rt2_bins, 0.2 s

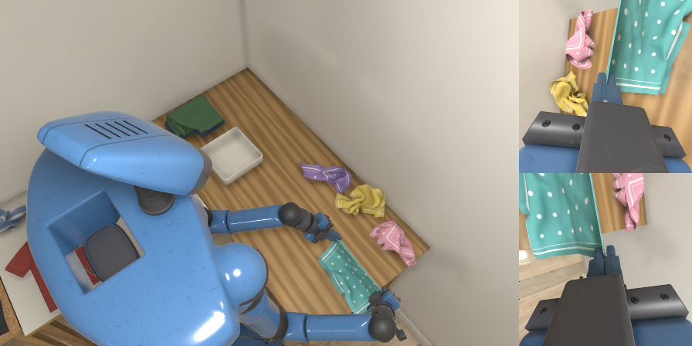R 488 -387 946, 58 36 -73, 79 -3 62, 6. L 496 -148 948, 53 -49 -69, -78 3 -62, 2. Base. Camera -26 -515 2378, 28 44 -85, 80 -60 -5

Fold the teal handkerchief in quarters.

0 128 128 128 128 128 128 254 128 128 128 128 128 128 254 128 128 128
